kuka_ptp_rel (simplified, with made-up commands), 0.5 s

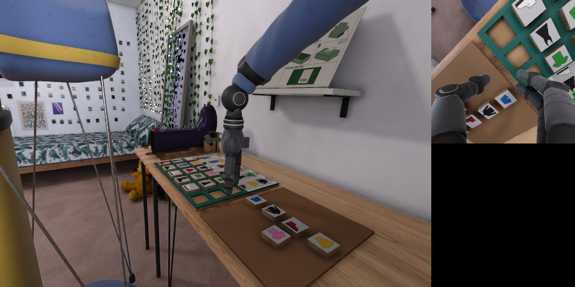R joints 72 62 -114 130 -62 -32 115, 417 -329 816, 1 0 -100, 80 60 1, 52, tips 0 -38 176, 15 37 178, -15 37 178. Torso joints 851. Camera -17 -719 1083, 66 71 -23, 74 -68 4

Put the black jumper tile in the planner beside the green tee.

PTP_REL {A1 1.63, A2 8.18, A3 1.21, A4 -6.00, A5 2.83, A6 6.67, A7 7.48}
GRIP(52.0)
